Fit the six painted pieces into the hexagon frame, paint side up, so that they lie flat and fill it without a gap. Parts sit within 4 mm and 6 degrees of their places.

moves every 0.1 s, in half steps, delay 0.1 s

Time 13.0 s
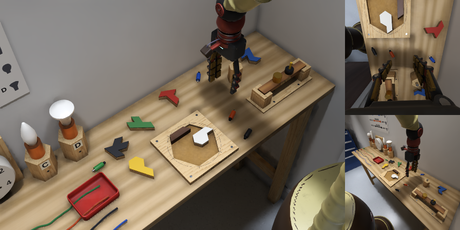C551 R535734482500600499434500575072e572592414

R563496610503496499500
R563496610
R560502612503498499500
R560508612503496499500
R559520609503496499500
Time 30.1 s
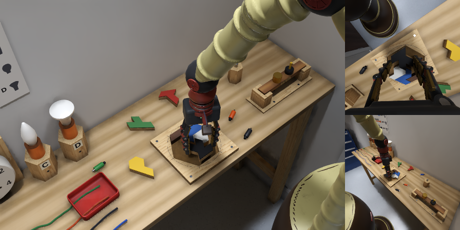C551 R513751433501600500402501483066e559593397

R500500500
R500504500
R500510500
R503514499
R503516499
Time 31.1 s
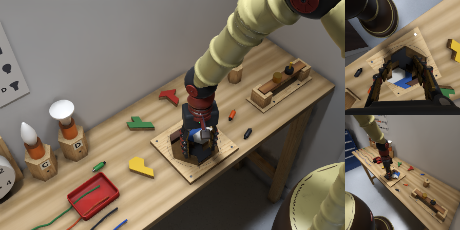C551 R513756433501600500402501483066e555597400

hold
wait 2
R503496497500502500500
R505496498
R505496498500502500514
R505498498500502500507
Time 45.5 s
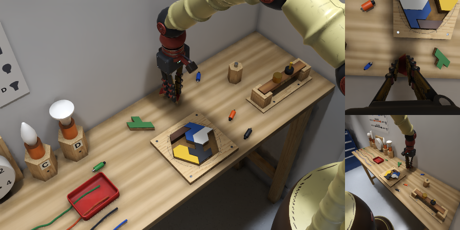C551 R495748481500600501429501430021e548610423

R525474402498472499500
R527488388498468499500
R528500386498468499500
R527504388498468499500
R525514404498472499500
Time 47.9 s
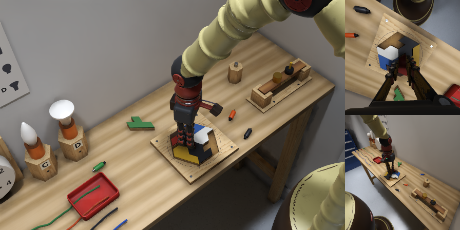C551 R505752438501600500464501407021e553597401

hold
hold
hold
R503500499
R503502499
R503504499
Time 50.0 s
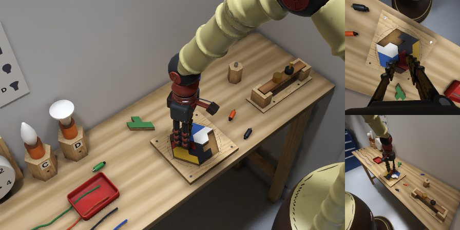C551 R501750440500600500460500409038e552597401

R407486547500544500500
R395496555500550500500
R392498558502552501500
R401502551502548501500
R416506542501542503500
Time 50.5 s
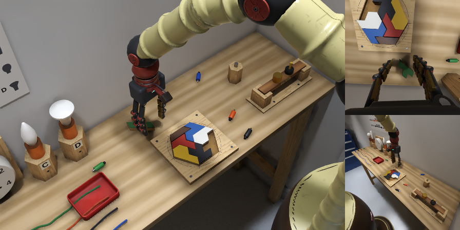C551 R475748454502600500425501434067e540606408

R443506530501530503500
R466504518501516503500
R486500507501506503500
R499500502501502503500
hold
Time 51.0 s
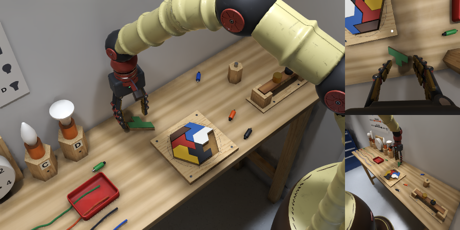C551 R463751461501600500414501450067e531616413

hold
hold
R503502499
R504510502
R505520502
R505524504500502500486
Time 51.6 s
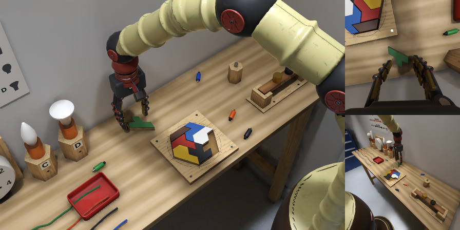C551 R463752461501600500414501449067e531617413

R504520502
R502512501502500501500
hold
hold
hold
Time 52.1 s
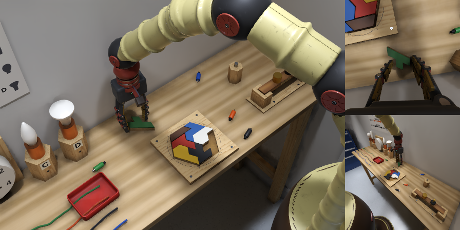C551 R464758462501600500413501450055e530620414

R503496499500500500481
hold
hold
hold
hold
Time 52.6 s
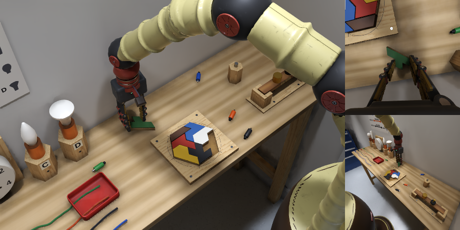C551 R464757462501600500413501450044e530620414

hold
hold
hold
R503486497
R503474497
R506456496500496500500
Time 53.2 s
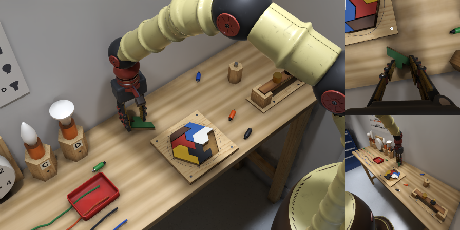C551 R464757461501600500413501450043e530619414

R514444493500490500500
R530442487500476500500
R551452479500460500500
R573472468498442499500
R589486460498426499500
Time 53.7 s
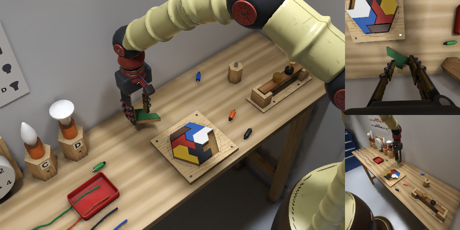C551 R470745459500600501424501435043e537609410

R598496456499420497500
R600494456501418498500
R600496456501416498500
R600498456498414499500
R600500456499416497500
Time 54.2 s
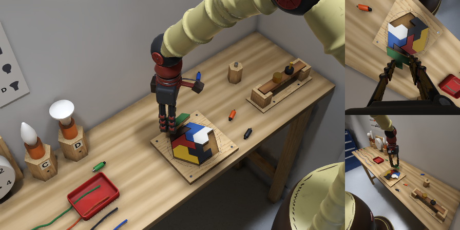C551 R494743447500600501487501401043e552597403

R599504458499418497500
R587516461499426497500
R571524468500440500500
R549522478501460498500
R530514487501476498500
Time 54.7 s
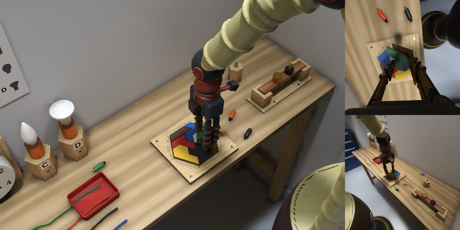C551 R518747437500600500554500416043e563591398

R513506495
R505502498
R503498499500500500500
hold
hold
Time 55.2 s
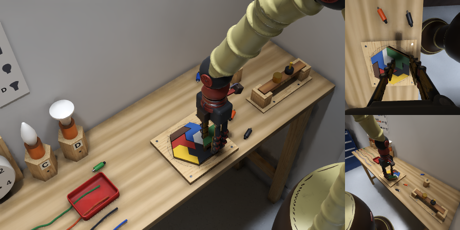C551 R522750435501600500563500423043e563591398

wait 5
R501500498
R502502496
R502506496
R503508499
R503508499
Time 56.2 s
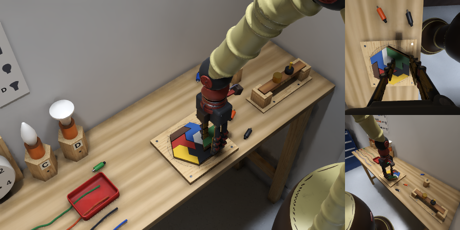C551 R521751435501600501563500422043e562592398

R503504499
hold
hold
R503500497
R503504499
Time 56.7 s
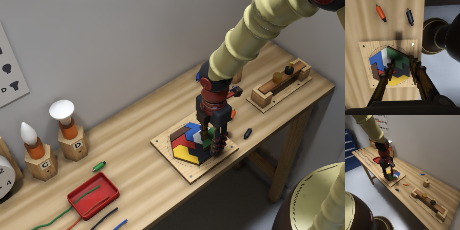C551 R521752435501600501563500422043e562593399

R503506499
R503504499500500500517
R503502499
hold
hold
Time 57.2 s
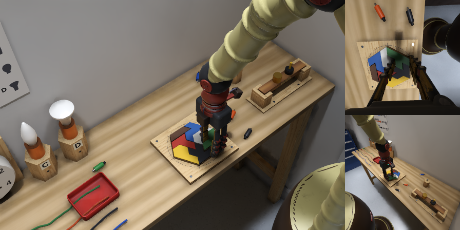C551 R521754435501600501563500422043e561594400

hold
hold
hold
hold
hold
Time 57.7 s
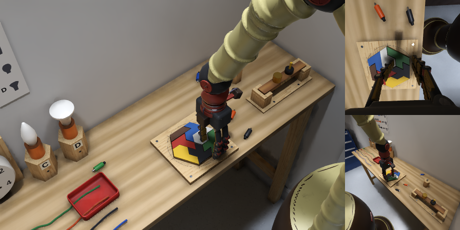C551 R521754435501600500563500422060e561594400

hold
R503488499
R503478499500500500540
R503460499
R503446497
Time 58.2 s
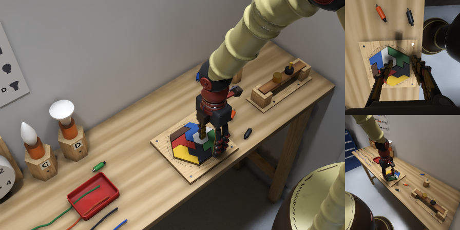C551 R521751435501600500563500422061e562593399

R501430498
R501424498
R501428498
R503440499
R503458499
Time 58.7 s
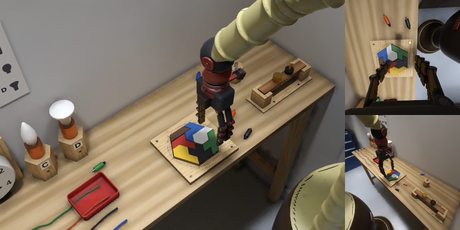C551 R521734435501600501563500422082e571584391

R503472499
R503486499e497494503
hold
hold
hold
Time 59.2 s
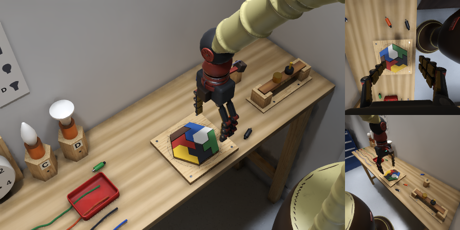C551 R521729435501600501563500422101e574581388

hold
hold
hold
hold
hold
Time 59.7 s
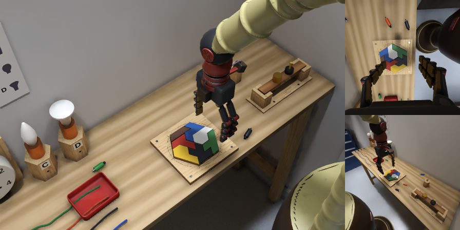C551 R521729435501600501563500422101e574581388

hold
hold
hold
hold
hold
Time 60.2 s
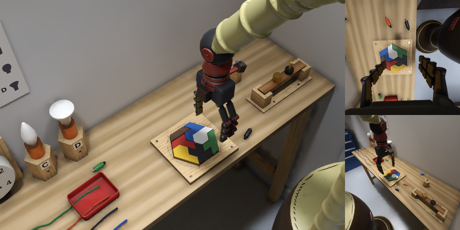C551 R521729435501600500563500422101e574581388

done
